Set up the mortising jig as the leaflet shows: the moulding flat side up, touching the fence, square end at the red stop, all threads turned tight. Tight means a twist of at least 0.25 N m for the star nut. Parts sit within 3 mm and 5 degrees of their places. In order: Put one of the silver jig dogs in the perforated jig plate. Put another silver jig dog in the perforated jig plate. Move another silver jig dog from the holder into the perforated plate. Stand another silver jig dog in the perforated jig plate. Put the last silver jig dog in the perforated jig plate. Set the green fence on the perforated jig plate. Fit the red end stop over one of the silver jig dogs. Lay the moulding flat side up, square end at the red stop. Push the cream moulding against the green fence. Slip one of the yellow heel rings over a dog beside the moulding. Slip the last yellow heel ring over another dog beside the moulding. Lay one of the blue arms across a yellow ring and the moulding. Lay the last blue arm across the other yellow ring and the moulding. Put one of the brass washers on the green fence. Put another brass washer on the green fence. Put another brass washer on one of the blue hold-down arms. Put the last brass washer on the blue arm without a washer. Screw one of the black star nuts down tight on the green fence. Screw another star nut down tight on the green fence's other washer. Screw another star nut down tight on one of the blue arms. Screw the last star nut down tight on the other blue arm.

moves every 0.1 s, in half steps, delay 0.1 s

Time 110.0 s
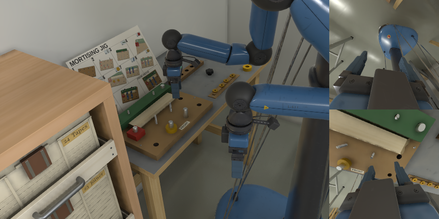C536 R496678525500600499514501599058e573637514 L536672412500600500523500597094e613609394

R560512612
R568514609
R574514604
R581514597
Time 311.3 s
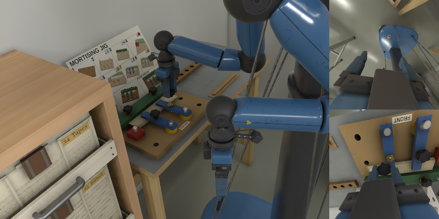C536 R487678517500600500446501416036e563636501 L522672398500600500514500599094e601609388

hold
R499502498500498500500
hold
hold
hold
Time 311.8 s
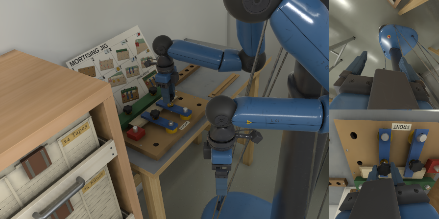C536 R486679514500600500456500410036e563636501 L522672399500600500514500599094e601609388

R499504498
R499508498
R502510499
R502510499
R500510500
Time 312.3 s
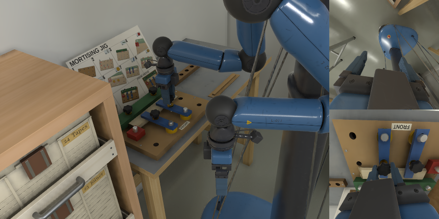C536 R486681514500600500456500410036e564636501 L522672399500600500514500599094e601609388

R500508500
R500504500
hold
hold
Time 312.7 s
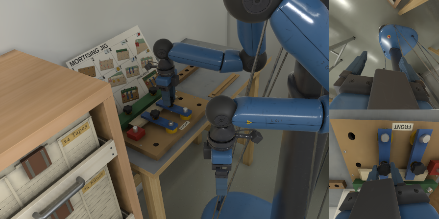C536 R486683514500600500456500410036e564636501 L522672399500600500514500599094e601609388

R499500498500548500500
R500500500500598500500
R500500500500616500500
R499500498500616500500
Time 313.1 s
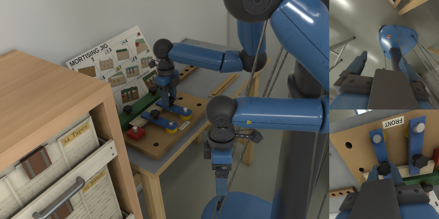C536 R486683514500600500427500431036e564636501 L522672399500600500514500599094e601609388

R499500498500616500500
R499500498500616500500
R499500498500616500500
R499500498500616500500
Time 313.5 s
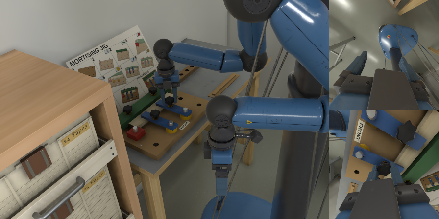C536 R486683514500600500401500512036e564636501 L522672399500600500514500599094e601609388

R499500498500616500500
R499500498500616500500
R499500498500616500500
R499500498500616500500
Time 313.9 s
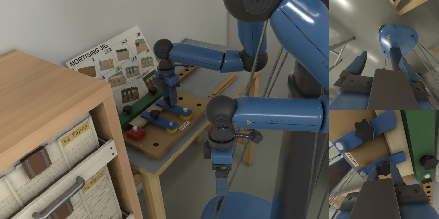C536 R486683514500600500446500584036e565636501 L522672399500600500514500599094e601609388

R499500498500618500500
R497500499500618500500
R497500499500616500500
R497500499500616500500
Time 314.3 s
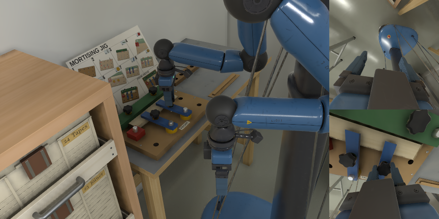C536 R487683514500600500531500595036e565636501 L522672399500600500514500599094e601609388

R497500499500616500500
R497500499500616500500
R497500499500616500500
R497500499500616500500
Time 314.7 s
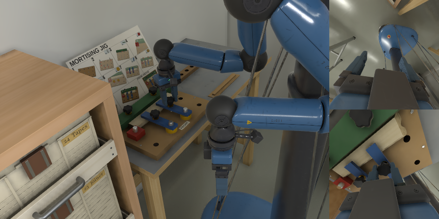C536 R486683513500600500593500537036e565636501 L522672399500600500514500599094e601609388

R497500499500618500500
R497500499499616498500
R498500501499616498500
R498500501500618500500
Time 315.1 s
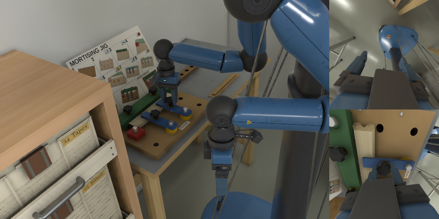C536 R486683513500600500588500452036e564636501 L522672399500600500514500599094e601609388

R500500500500616500500
R500500500500608500510
R499500498500568500500
R499500498500524500500
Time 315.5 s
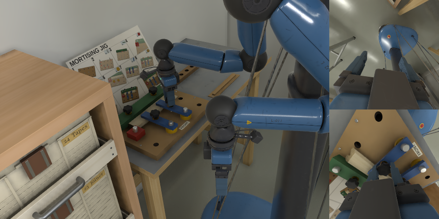C536 R486683514500600500521500402036e564636501 L522672399500600500514500599094e601609388

hold
hold
hold
R500500500500492500500
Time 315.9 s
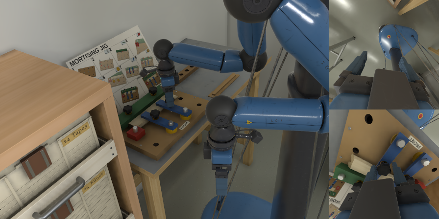C536 R486683513500600500511500401046e564636501 L522672399500600500514500599094e601609388

R501500502500452500500
R501500502500408500500
R500500500500390500500
R500500500500386500500
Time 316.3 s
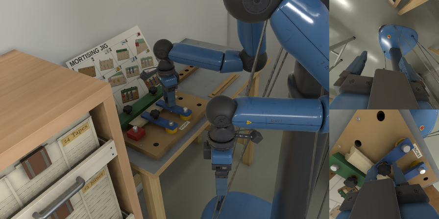C536 R486683514500600500545500411046e564636501 L522672399500600500514500599094e601609388

R500500500500384500500
R500500500500384500500
R500498500500386500500
R500498500500386500500
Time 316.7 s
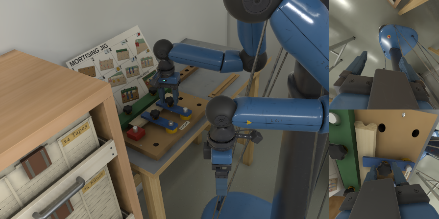C536 R486683513500600500597500477046e564636501 L522672399500600500514500599094e601609388

R500500500500386500500
R500500500500386500500
R500500500500384500500
R500500500500386500500
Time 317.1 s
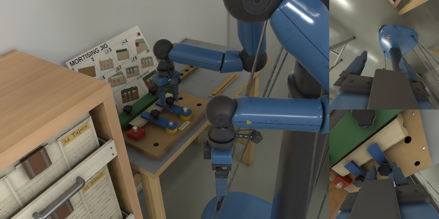C536 R486683513500600500581500559046e564636501 L522672399500600500514500599094e601609388

R500500500500386500500
R500500500500386500500
R500500500500384500500
R500498500500384500500
